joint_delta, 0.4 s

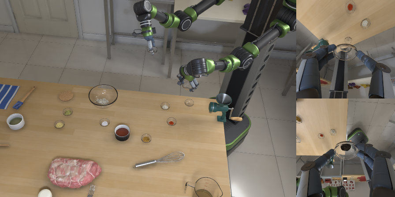R joints 8 65 62 43 -108 149, 732 -222 382, -20 17 -97, -65 -76 0, 51, tips 0 -34 145, 12 34 147, -12 35 147. L joints -8 62 50 45 -109 125, 710 50 281, -26 -3 -97, 9 -100 0, 51, tips 0 35 145, 12 -31 147, -12 -34 147. Torso joints 714. Base. Camera 1689 703 1412, -49 -47 -74, -73 68 5

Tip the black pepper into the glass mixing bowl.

R499501499499501500485t500509499i500492499m500492499 L501501498500500499485t500492499i500506499m500509499 B499485509
